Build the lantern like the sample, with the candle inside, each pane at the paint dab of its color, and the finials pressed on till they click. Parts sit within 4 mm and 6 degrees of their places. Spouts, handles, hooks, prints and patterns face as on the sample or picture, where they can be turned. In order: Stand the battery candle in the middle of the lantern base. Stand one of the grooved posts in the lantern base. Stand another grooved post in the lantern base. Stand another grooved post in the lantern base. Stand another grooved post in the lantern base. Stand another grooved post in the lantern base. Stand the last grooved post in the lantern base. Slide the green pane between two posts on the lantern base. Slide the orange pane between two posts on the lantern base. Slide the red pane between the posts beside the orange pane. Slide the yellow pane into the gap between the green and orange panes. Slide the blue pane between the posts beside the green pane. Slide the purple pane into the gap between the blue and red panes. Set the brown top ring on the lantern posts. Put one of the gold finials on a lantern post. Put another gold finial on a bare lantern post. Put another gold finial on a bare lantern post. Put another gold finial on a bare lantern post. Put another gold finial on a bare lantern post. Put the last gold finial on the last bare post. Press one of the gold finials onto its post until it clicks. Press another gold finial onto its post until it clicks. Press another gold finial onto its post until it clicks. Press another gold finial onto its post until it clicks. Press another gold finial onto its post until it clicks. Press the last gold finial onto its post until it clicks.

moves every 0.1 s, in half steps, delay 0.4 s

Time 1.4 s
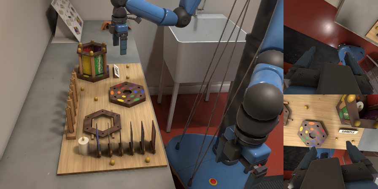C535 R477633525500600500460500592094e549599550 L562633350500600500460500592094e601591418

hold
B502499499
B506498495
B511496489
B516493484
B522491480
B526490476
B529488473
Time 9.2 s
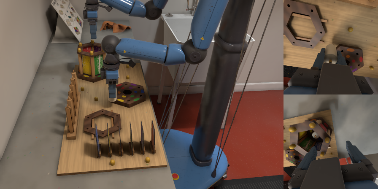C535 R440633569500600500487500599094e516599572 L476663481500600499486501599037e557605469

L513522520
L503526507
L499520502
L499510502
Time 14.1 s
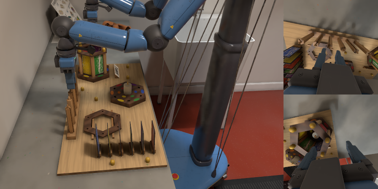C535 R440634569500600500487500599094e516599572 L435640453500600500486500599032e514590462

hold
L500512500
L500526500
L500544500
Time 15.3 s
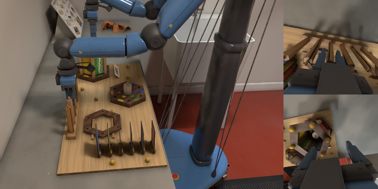C535 R440633569500600500487500599094e516599572 L434661453500600500486500599032e513589462

hold
hold
hold
hold
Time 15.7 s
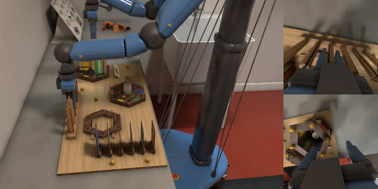C535 R440633569500600500487500599094e516599572 L434663453500600500486500599018e512588462

L500484500
L500464500
L502444501
L505430503500502500500
L514422512500506500500
L526422522500512500500
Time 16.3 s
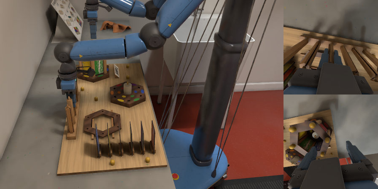C535 R440634569500600500487500599094e516599572 L434661453500600500486500599018e513589462

L549438539500522500500
L567460555500530500500
L581480567500536500500
L589490572500538500500
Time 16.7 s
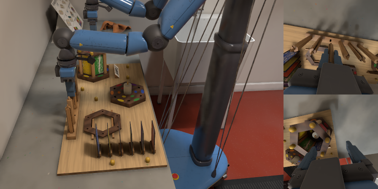C535 R440634569500600500487500599094e516599572 L436645455499600500489500599018e517592463

L591496576500540500500
L591498576501540503500
L588498577502540504500
L588498577501540506500
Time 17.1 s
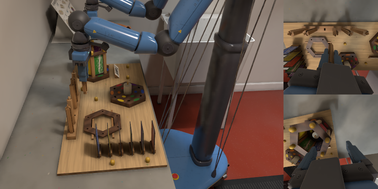C535 R440634569500600500487500599094e516599572 L451637467498600500513500599018e532599468

L588498577501542506500
L590498575502542504500
L591500576502540501500
L588506574500538500500
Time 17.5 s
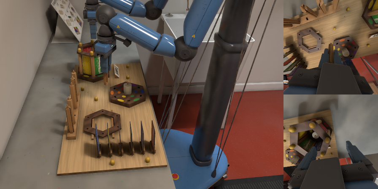C535 R440633569500600500487500599094e516599572 L471636484495600501541501591018e550604470

L574524562498532496500
L558546547498526492500
L536568528497516491500
L522582514497508491500
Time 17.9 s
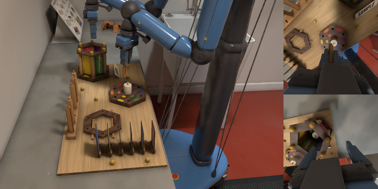C535 R440633569500600500487500599094e516599572 L491636500493600503567503574018e564606467

L510568507499504494500
L503544502
L500524500
L500510500
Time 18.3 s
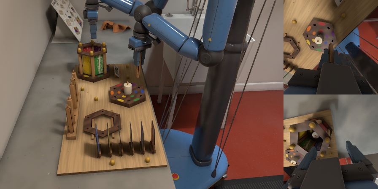C535 R440633569500600500487500599094e516599572 L502647509498600500578501562018e568605465

L500504500
L500504500
hold
hold
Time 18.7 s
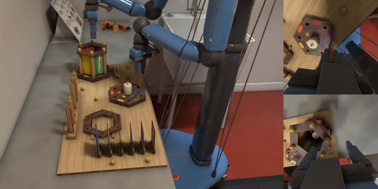C535 R440633569500600500487500599094e516599572 L502656509500600500579500561018e568605465

hold
L500504500
L501510498
L501518498
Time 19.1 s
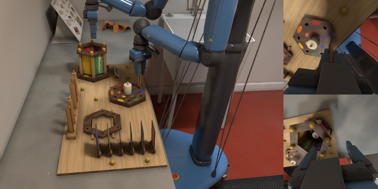C535 R440634569500600500487500599094e516599572 L502657509500600500579500561018e569605465

L500524500
L503526499
L503528499
L501522498
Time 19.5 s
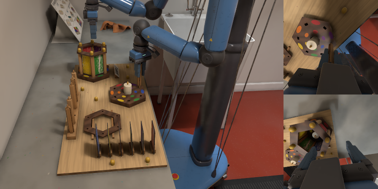C535 R440633569500600500487500599094e516599572 L502659509500600500579500561018e569605465

L501514498
hold
hold
L501506498
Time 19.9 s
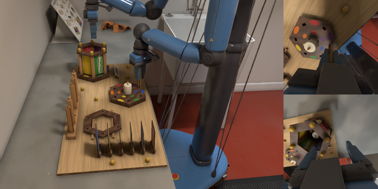C535 R440633569500600500487500599094e516599572 L502662509500600500579500561018e569605465

L501502498500500500515
hold
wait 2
L500496500
L500484500
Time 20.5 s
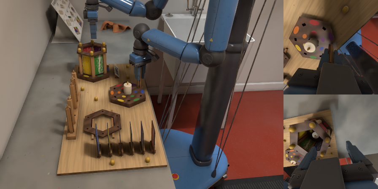C535 R440634569500600500487500599094e516599572 L502662509500600500579500561018e569605465

L499466502
L499438502
L500414500501500503500
L497408498502500504500
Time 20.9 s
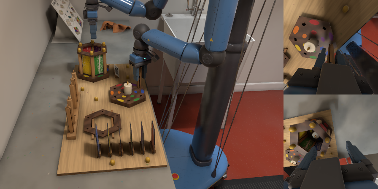C535 R440633569500600500487500599094e516599572 L502662509500600500579500561033e569605464

L493418493504500505500
L478442479503500507500
L462466463502500508500
L442486443
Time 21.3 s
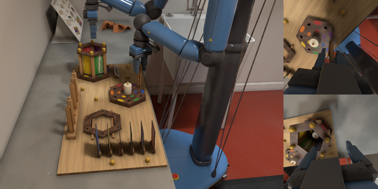C535 R440633569500600500487500599094e516599572 L502647509498600501579501561033e568605465

L426498423497500501500
L418504413497500498500
L416506412495500497500
L416504412495500497500
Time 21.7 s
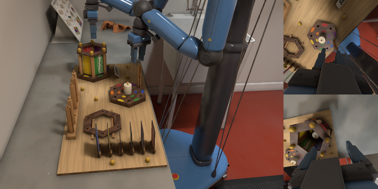C535 R440633569500600500487500599094e516599572 L496636503493600503579503561033e565606467

L418502410496500495500
L416504409498500496500
L415504411498500496500
L415504411
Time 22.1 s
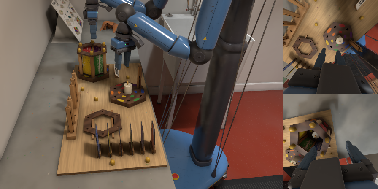C535 R440633569500600500487500599094e516599572 L478637484495600501579503561033e553605469

L415504411499500497500
L416504412
L420502417
L434504433
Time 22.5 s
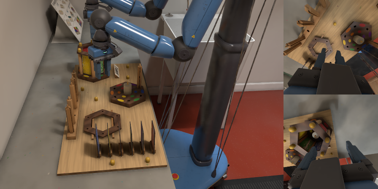C535 R440633569500600500487500599094e516599572 L459637465499600500579500561033e534600466

L449506450
L471514471
L487520487
L497514498
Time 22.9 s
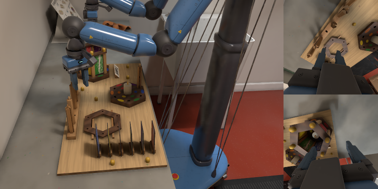C535 R440634569500600500487500599094e516599572 L442638446501600501579499561033e518592459

L500504500
hold
hold
L500512500
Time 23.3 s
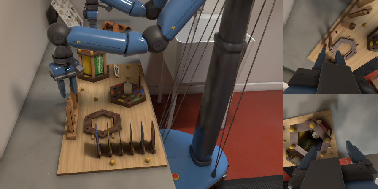C535 R440634569500600500487500599094e516599572 L436642441500600500579499561033e514589457

L500526500
L500544500
L500558500
L500564500
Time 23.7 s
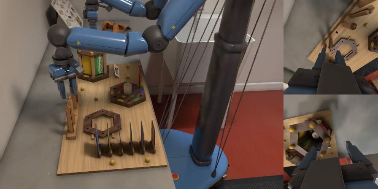C535 R440633569500600500487500599094e516599572 L436642441500600500579500561033e514589457

L500562500
L500548500
L502530501499500502468
L500514500
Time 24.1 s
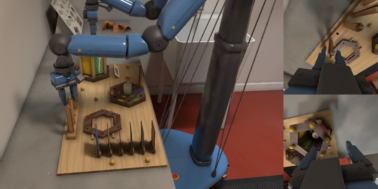C535 R440633569500600500487500599094e516599572 L436653441500600500579499561033e514589457

L500506500
hold
hold
hold
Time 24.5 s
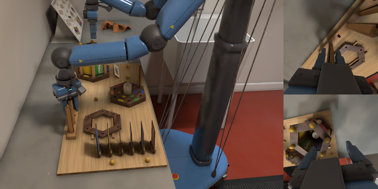C535 R440634569500600500487500599094e516599572 L436663441500600500579500561033e513588457

hold
hold
L500484500
L502468501
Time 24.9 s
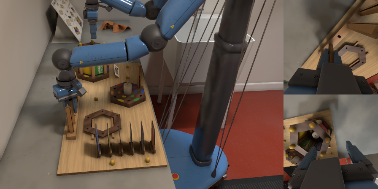C535 R440633569500600500487500599094e516599572 L436663441500600500579500561018e513588457

L503450502500498500500
L508438505500496500500
L522440514501492498500
L537450527501486498500
L557472544500474500500
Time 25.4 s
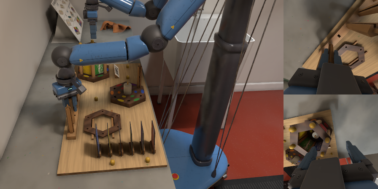C535 R440634569500600500487500599094e516599572 L436658441500600500579500562018e514589457

L574494558500466500500
L588506567501464498500
L592512567501462498500
L592514567501460498500
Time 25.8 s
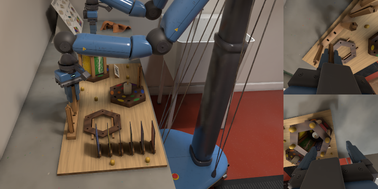C535 R440634569500600500487500599094e516599572 L442646445499600500573500568018e523595460

L589514568501460498500
L589514568500460500500
L591514569500460500500
L591512569501460498500
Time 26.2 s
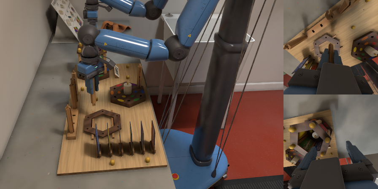C535 R440633569500600500487500599094e516599572 L461648459500600500551500586018e542603466

L589512568503460499500
L588514567503462499500
L584514562501464498500
L567510551501470498500
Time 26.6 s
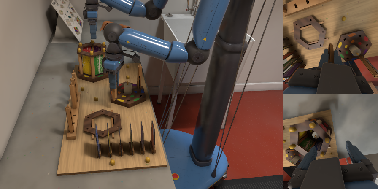C535 R440634569500600500487500599094e516599572 L481650474499600499523501597018e562605468

L550508537502478501500
L526512522502488501500
L511516509501496498500
L501514503
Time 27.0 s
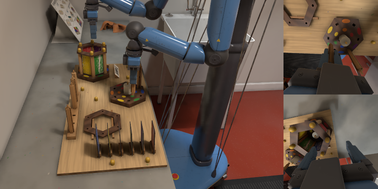C535 R440633569500600500487500599094e516599572 L499653488500600499495501600018e576605463

L499508502
L500504500
L501504498
hold
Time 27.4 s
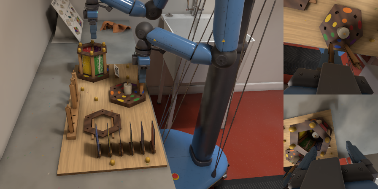C535 R440633569500600500487500599094e516599572 L505656492500600500487500599018e578604462

L500500500
hold
hold
L500504500
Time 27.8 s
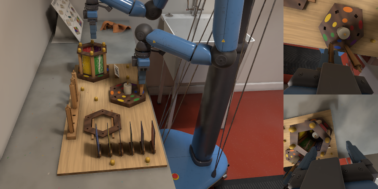C535 R440633569500600500487500599094e516599572 L504657492500600500487500599018e578604462

L502512501
L502518501
L500522500
L500526500
L501528498
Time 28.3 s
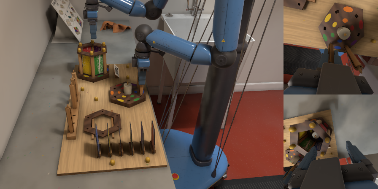C535 R440634569500600500487500599094e516599572 L505658492500600500487500599018e578604462

L501524498
hold
hold
L500506500
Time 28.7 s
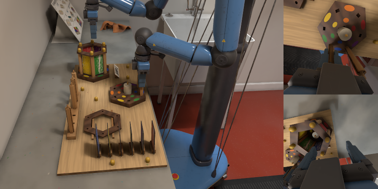C535 R440633569500600500487500599094e516599572 L505662492500600500487500599018e578604462

L500502500500498500514
hold
L500502500500500500500
hold
hold
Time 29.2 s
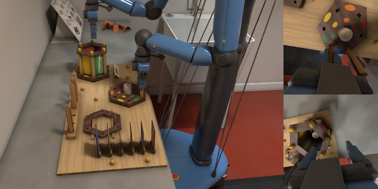C535 R440634569500600500487500599094e516599572 L504662492500600500486500599018e579604462

hold
L500496500
L500484500
L500466500
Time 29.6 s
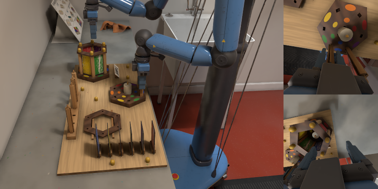C535 R440633569500600500487500599094e516599572 L504662492500600500486500599032e579604462

L500440500
L500422500
L500430500
L496448499
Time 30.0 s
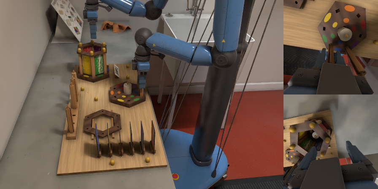C535 R440633569500600500487500599094e516599572 L504659492500600500486500599032e579604462

L476470494
L452488490
L422498485
L398500481
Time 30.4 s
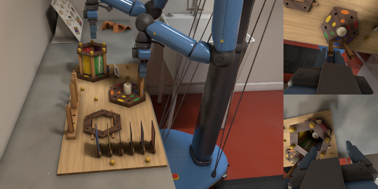C535 R440633569500600500487500599094e516599572 L504644492500600500486500599032e576605463

L384500477
L379498476
L379498476
L379498476
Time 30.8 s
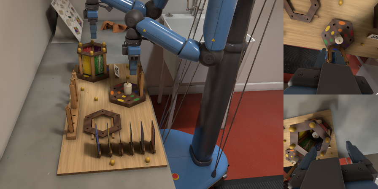C535 R440633569500600500487500599094e516599572 L488643489500600500486500599032e562605468

L379496476
L379496476
L387498479
L401498481
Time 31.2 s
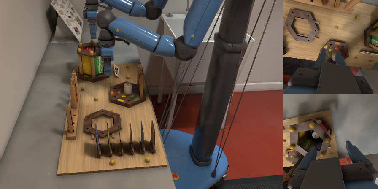C535 R440633569500600500487500599094e516599572 L461643484501600500486500599032e538601471

L429498487
L457498493
L482500498
L496500499
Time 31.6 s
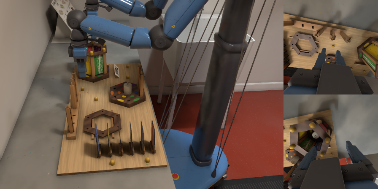C535 R440634569500600500487500599094e516599572 L437642479501600500486500599032e516591472

hold
hold
L500512500
L500526500
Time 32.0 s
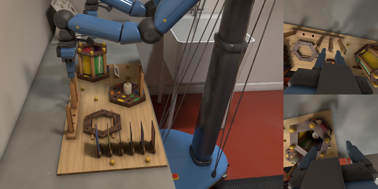C535 R440633569500600500487500599094e516599572 L431642478500600500486500599032e510587472

L502544501
L502558501
L500564500
L500560500
